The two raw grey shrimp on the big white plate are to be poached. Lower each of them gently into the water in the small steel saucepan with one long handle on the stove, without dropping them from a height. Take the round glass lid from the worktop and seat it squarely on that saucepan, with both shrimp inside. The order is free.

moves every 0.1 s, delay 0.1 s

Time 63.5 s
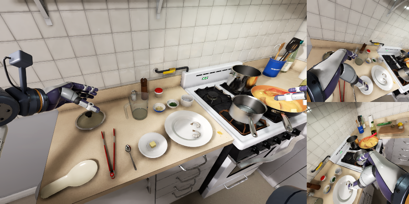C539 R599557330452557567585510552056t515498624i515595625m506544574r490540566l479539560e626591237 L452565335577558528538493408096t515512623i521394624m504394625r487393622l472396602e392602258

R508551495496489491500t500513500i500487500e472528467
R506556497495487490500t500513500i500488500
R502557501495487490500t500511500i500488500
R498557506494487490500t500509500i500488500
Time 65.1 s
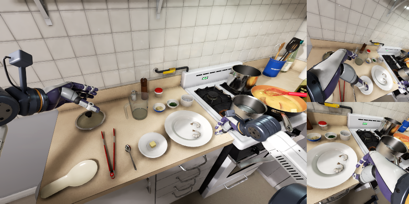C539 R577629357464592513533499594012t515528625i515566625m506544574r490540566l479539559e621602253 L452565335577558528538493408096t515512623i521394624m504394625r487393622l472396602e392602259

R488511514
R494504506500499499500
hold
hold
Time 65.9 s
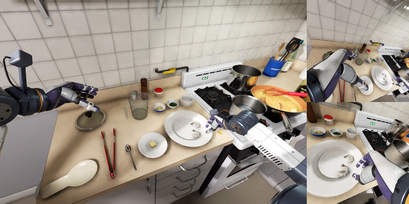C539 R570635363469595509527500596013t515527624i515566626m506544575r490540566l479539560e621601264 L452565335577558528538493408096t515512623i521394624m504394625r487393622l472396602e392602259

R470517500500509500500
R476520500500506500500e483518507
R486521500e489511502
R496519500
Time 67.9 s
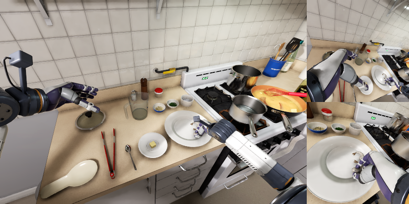C539 R559646364470595512537500593006t515532624i516561625m506544567r490540559l479540554e613611267 L452565335577558528538493408096t515512623i521394624m504394625r487393622l472396602e392602258

R508460504m500501500r500501501
R514452508500498499500m500500501l500500501
R522449512499497498500t501504499i501496499m500500502
R528450514499497498500e518468515
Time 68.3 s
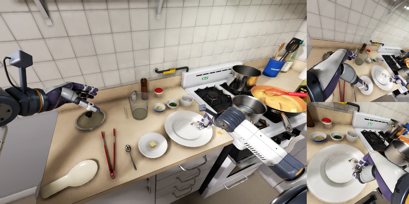C539 R563629366471595512536499593007t515531624i515561625m506544567r490541560l478540554e617606271 L452565335577558528538493408096t515512623i521394624m504394625r487393622l472396602e392602258

R533453517499497498500
R536458518499496498500i500496499r500500501
R541465521499496498500
R546473523500496499500
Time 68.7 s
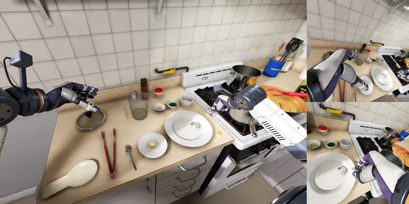C539 R576612373473596509531500595006t516532624i516561625m507544568r490541560l478540554e623594277 L452565335577558528538493408096t515512623i521394624m504394625r487393622l472396602e392602258

R549482525500497498500
R552490526500497498500
R553496526500497498500
R553499526500497498500i501495498r500500499
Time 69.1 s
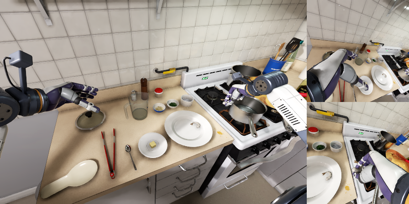C539 R596605383474596507526500596006t516532624i515561625m507544568r490541561l478540554e625587280 L452565335577558528538493408096t515512623i521394624m504394625r487393622l472396602e392602258

R552501526499497498500t501505499i501494498m500500499e504476514
R552502527499497497500t501506499r499500498l500500499
R551506526500497498500i501494499m500500498l500501499
R548509524501497498500m500500498r500501498l500501499
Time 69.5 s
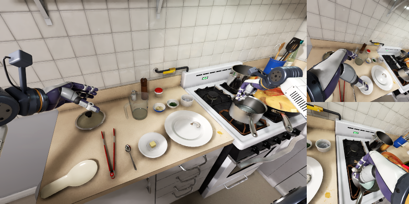C539 R617605393477597504522501598006t516532624i516561625m507544567r490541559l478540554e626578285 L452565335577558528538493408096t515512623i521394624m504394625r487393622l472396602e392602259

R540512519e492492521
R528511514l501500499
R514508507500500499500
hold
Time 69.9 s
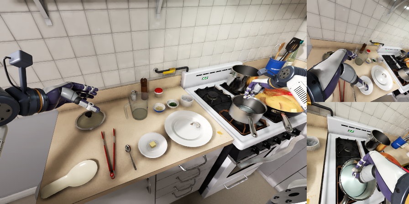C539 R632610400477597505520500598006t516532624i516561625m507544565r490542558l478541552e623574293 L452565335577558528538493408096t515512623i521394624m504394625r487393622l472396602e392602258

Rt500505498i500495498
R499500500t500503499i500497499r500500501l500500501
Rm500500501
Rm500500502r500499502l500499502
R500506501
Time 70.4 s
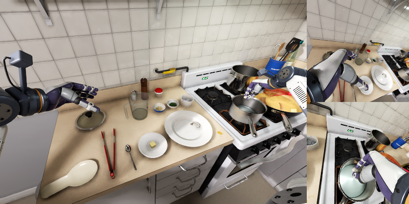C539 R632610400478597504519500598006t516532624i516561625m507544565r490542558l478541553e622575295 L452565335577558528538493408096t515512623i521394624m504394625r487393622l472396602e392602258

R500514501
R500525501
R500535502
R500541502
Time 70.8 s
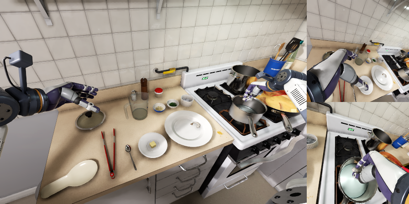C539 R632615400478597504519500598006t516531624i516561625m507544567r490541560l478540554e622577295 L452565335577558528538493408096t515512623i521394624m504394625r487393622l472396602e392602258

R500543501
R500538500
R500530500
R500520500
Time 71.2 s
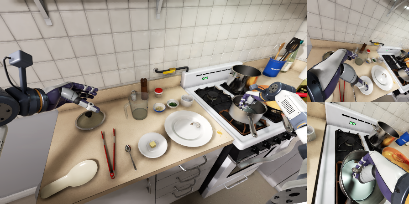C539 R632631401478597504519500598006t516531624i516561625m507544567r490541560l478540554e618584295 L452565335577558528538493408096t515512623i521394624m504394625r487393622l472396602e392602258

R500516500
R501514500
R500513500
R500510500t500502500i500498500
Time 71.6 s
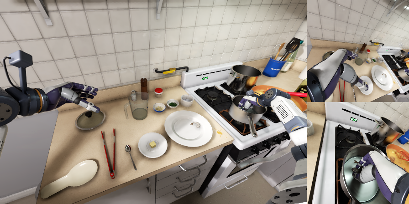C539 R632638401478597504519500598006t516531624i516561625m507544567r490541560l478540554e616587296 L452565335577558528538493408096t515512623i521394624m504394625r487393622l472396602e392602258

R500505500t500501500i500499500
Rt500498500i500502500
Rt500497500i500503500
Rt500497500
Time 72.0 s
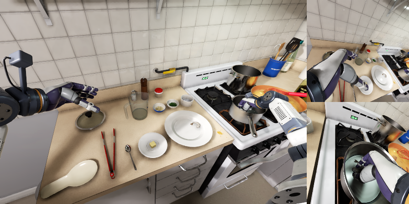C539 R632641401478597504519500598008t516531624i515562625m507544567r490541560l478540554e616588297 L452565335577558528538493408096t515512623i521394624m504394625r487393622l472396602e392602258

Ri500503500m500500501r500500501l500500501
Rm500500502r500500502l500500502
Rt499499500m500501503r500500503l500500503
Rm500501503r500500503l500500502
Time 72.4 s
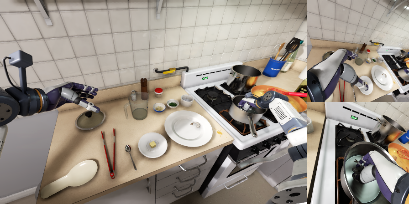C539 R632641401478597504519500598012t516528624i516565625m507544568r490541561l478540555e616588297 L452565335577558528538493408096t515512623i521394624m504394625r487393622l472396602e392602258

Rm500500502l500500502
Rm499500502r500500502
hold
Rm500500502l501500501
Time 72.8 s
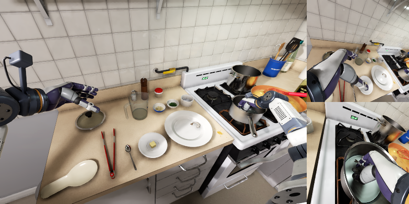C539 R632641401478597504519500598013t515527624i516566625m506544571r490541564l478540558e616588297 L452565335577558528538493408096t515512623i521394624m504394625r487393622l472396602e392602258

R500499500i499500500r500499501
R500493500l500499501
R500484500m500499501r500499501l500499501
R500471500
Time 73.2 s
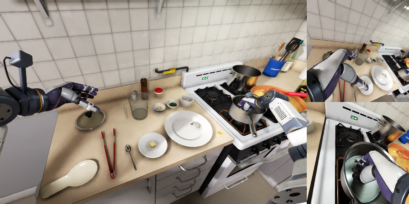C539 R632640401478597504519500598013t515527624i515566625m507544573r490540565l479540559e616588296 L452565335577558528538493408096t515512623i521394624m504394625r487393622l472396602e392602258

R500460500
R500450500m500500501
R498444500500499500500e511474498
R491443497501495497500
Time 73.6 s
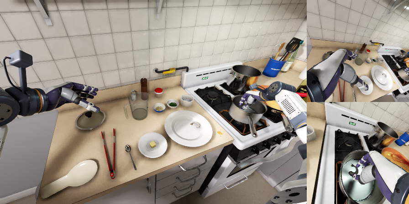C539 R632626401478597504520500598013t515527624i515566625m507543574r490540566l479539560e619582295 L452565335577558528538493408096t515512623i521394624m504394625r487393622l472396602e392602258

R481449494501491495500
R468465490502487492500
R458480488503484491500
R453495485503482490500
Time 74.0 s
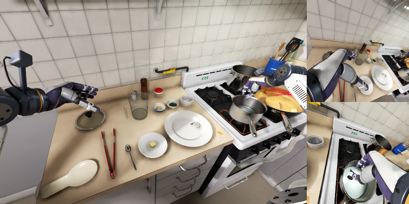C539 R625606399484599505509497600013t515527624i515566625m507544574r490540566l479539560e624572292 L452565335577558528538493408096t515512623i521394624m504394625r487393622l472396602e392602258

R452501485503482490500
R452504485503482490500
R452504486503482490500
R453506485503482490500
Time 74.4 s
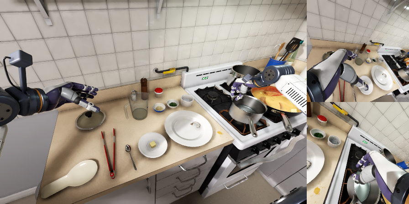C539 R607605393498600507484493598013t515527624i515566625m507544574r490540566l479539560e627572287 L452565335577558528538493408096t515512623i521394624m504394625r487393622l472396602e392602259

R453509485503482490500
R454514485502483491500
R456518486502483491500
R460524487503483490500
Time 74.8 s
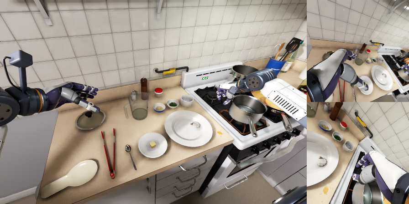C539 R589608387510599512459493591013t515527624i515566625m507544574r490540566l479539560e627573286 L452565335577558528538493408096t515512623i521394624m504394625r487393622l472396602e392602259

R462529488503482490500
R464533488503483490500
R466533489503484491500
R472529491502488494500
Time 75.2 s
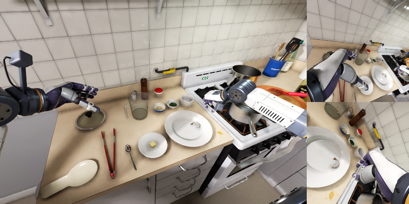C539 R574619382520596519438497579013t515527624i515566625m507544574r490540566l479539560e626576287 L452565335577558528538493408096t515512623i521394624m504394625r487393622l472396602e392602259

R479523493501492496500
R489513496
R495505498
hold
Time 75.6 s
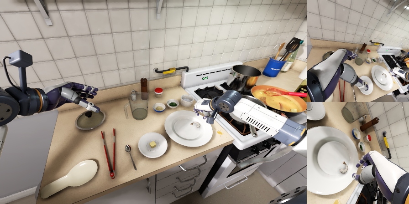C539 R565628380524594524429500570013t515527624i515566625m507544574r490540566l479539560e623583288 L452565335577558528538493408096t515512623i521394624m504394625r487393622l472396602e392602258

hold
hold
R501509501
R501519501500501500500
R500531501
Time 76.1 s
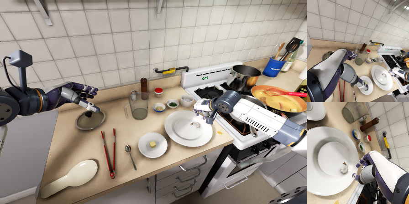C539 R565629380524594524429500571013t515527624i515566625m507544574r490540566l479539560e623583288 L452565335577558528538493408096t515512623i521394624m504394625r487393622l472396602e392602259

R500535502500502500500
R500534502
R501527501
R500520500
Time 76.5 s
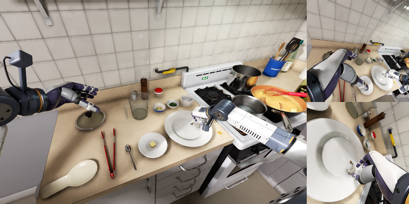C539 R565642380524594523431500572013t515527624i515566625m507544574r490540566l479539560e620591287 L452565335577558528538493408096t515512623i521394624m504394625r487393622l472396602e392602258

R500516499
R500509500
hold
hold
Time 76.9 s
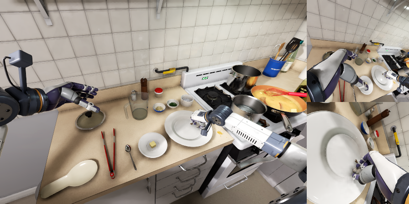C539 R565648380524594524431500572013t515527624i515566625m507544574r490540566l479539560e619594287 L452565335577558528538493408096t515512623i521394624m504394625r487393622l472396602e392602259

hold
Rt500503499i500497499
Rt501507498i501493498m500500497r500501498l500500498
Rt501508498r500500497l501500497
Ri501495499m500500497
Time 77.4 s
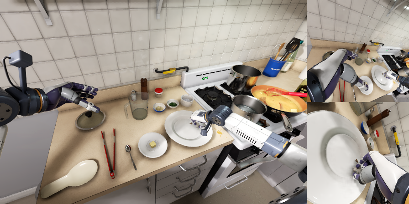C539 R565648381524594524431500572007t515531623i515562624m507544573r490540565l478539559e619594287 L452565335577558528538493408096t515512623i521394624m504394625r487393622l472396602e392602259

Rm500500497r500500497l501501497
Rt500503500m500500497r500500497
R500499500m500500497l500500498
R500493500i500496499m500500497r500500497l500500498
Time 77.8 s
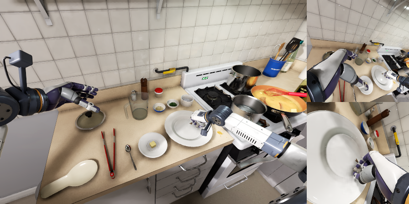C539 R565648381524594524431500572006t515532623i516562624m507544569r491540561l479540555e619594287 L452565335577558528538493408096t515512623i521394624m504394625r487393622l472396602e392602259

R501484500m500500497
R502473501t500501500i500499500r499501499l500501499
R506463502500502500500i500499500m499500500l500501500
R513454504500504500500l500500501
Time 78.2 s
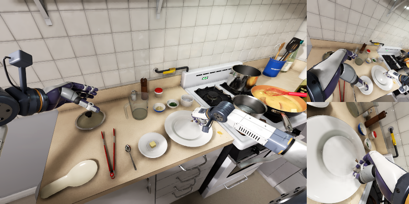C539 R565641381525594523431500572007t515532624i515562625m507544566r490541559l479540553e620591287 L452565335577558528538493408096t515512623i521394624m504394625r487393622l472396602e392602258

R522449506500507500500t500502500i500498500m500500502r500501501
R529449508500510500500
R535453509500512500500t501503499i501497499
R539458511500512500500i501496499
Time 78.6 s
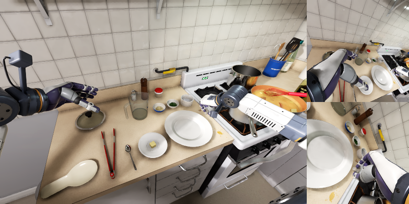C539 R575621383527594521439500579006t515532624i515562625m507544567r490541560l478540554e625578288 L452565335577558528538493408096t515512623i521394624m504394625r487393622l472396602e392602258

R544463513500512500500e508473496
R548471514500511500500e505483496
R553480515500511500500e503493496
R555489515500512500500
